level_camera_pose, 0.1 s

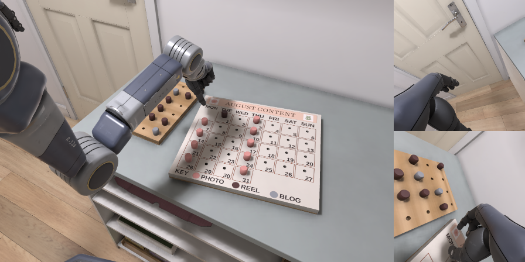R -1 517 669, 29 96 2, -5 0 100, 21, tips 15 22 125, 15 72 126, 6 43 73, -10 41 62, -22 39 58. L -541 347 735, 0 100 0, -23 0 -97, 96, tips 15 12 123, 21 -106 124, 4 -106 125, -13 -107 122, -28 -104 102. Base. Camera 1353, -2 70 71, 100 3 0
R500629417529596502495500600021t500500500i500500500m500500500r500500500l500500500 L365587434500600500477500403096t500500500i500500500m500500500r500500500l500500500 B500500500

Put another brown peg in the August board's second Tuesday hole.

R488629423529596501497500600021t500499500m500500502r500500502l500500501
